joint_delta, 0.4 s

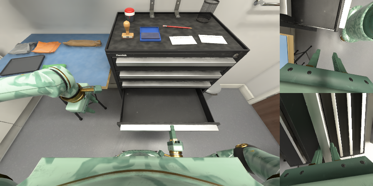R joints 29 35 -113 92 -29 -132 85, 311 -192 636, 100 -1 0, 0 0 100, 24. L joints 85 64 -85 140 103 -100 13, 375 223 817, 7 -8 -99, -100 6 -7, 41. Torso joints 214. Base. Head 0 58. Camera 192 0 1232, 53 0 -85, 0 -100 0

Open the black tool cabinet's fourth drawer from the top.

R477501509501493486509476 L500500500501500500501500 B500500500
